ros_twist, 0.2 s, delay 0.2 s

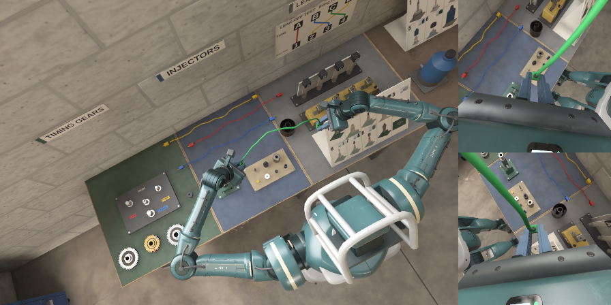R 423 -173 349, 19 47 -86, 94 -35 1, 14. L 429 180 352, 22 -51 -83, -92 -39 0, 14. Base. Camera 111 207 1535, 31 -1 -95, -45 -88 -14

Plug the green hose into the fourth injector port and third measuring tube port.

right_twist: {linear: {x: 0.000, y: 0.000, z: 0.000}, angular: {x: 0.00, y: 0.00, z: 0.00}}
right_gripper: {position: 0.000}
left_twist: {linear: {x: 0.000, y: 0.000, z: 0.000}, angular: {x: 0.00, y: 0.00, z: 0.00}}
left_gripper: {position: 0.000}
cmd_vel: {linear: {x: -0.045, y: -0.143}, angular: {z: 0.00}}
